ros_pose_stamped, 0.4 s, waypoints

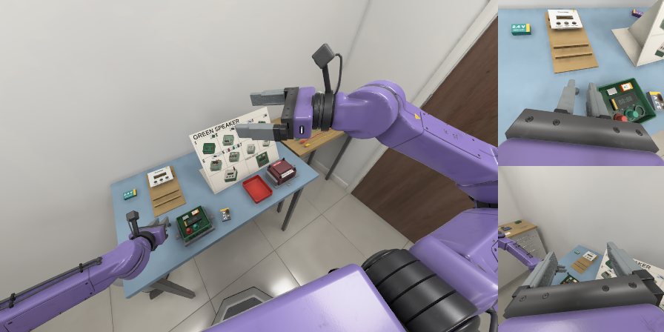R 419 -130 513, 59 78 -21, 81 -57 14, 94. L 484 202 86, 75 -14 -64, -18 -98 0, 24. Base. Head -19 48. Camera 124 -25 697, 63 -22 -74, -33 -95 0
right_pose: {position: {x: 0.4192, y: -0.1304, z: 0.5125}, orientation: {x: -0.668, y: -0.396, z: -0.582, w: 0.241}}
right_gripper: {position: 0.0940}
left_pose: {position: {x: 0.4839, y: 0.2023, z: 0.0860}, orientation: {x: 0.902, y: -0.082, z: 0.422, w: 0.041}}
left_gripper: {position: 0.0244}
base: {forward: 0.0000, left: 0.0000, turn_left: 0.000}
head: {pan: -0.332, tilt: 0.837}

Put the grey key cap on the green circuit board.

right_pose: {position: {x: 0.4193, y: -0.1308, z: 0.5124}, orientation: {x: -0.668, y: -0.396, z: -0.582, w: 0.241}}
left_pose: {position: {x: 0.4867, y: 0.2071, z: 0.0733}, orientation: {x: 0.901, y: -0.095, z: 0.421, w: 0.045}}
head: {pan: -0.329, tilt: 0.836}
